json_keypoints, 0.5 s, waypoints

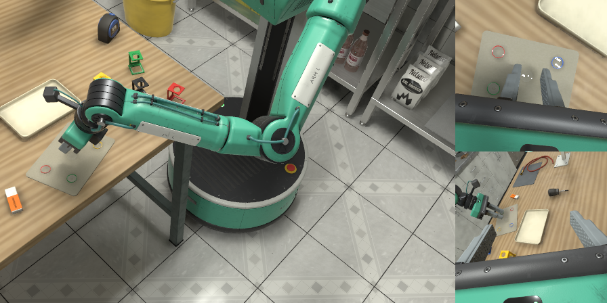R 571 -268 260, 76 53 -38, 47 -85 -24, 110. L 719 74 54, 25 -44 -87, -87 -49 0, 29. Camera 979 746 938, -48 -39 -79, -74 66 12
{"right": {"points": [479.2, -331.5, 304.9, 539.8, -212.9, 274.9, 601.2, -323.4, 244.2]}, "left": {"points": [688.8, 126.6, 158.0, 697.4, 62.2, 54.2, 739.8, 86.3, 54.2]}}

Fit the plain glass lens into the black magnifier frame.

{"right": {"points": [479.4, -331.6, 304.6, 540.1, -213.1, 274.5, 601.4, -323.6, 244.0]}, "left": {"points": [692.0, 128.4, 121.2, 700.7, 64.0, 17.4, 743.0, 88.0, 17.4]}}
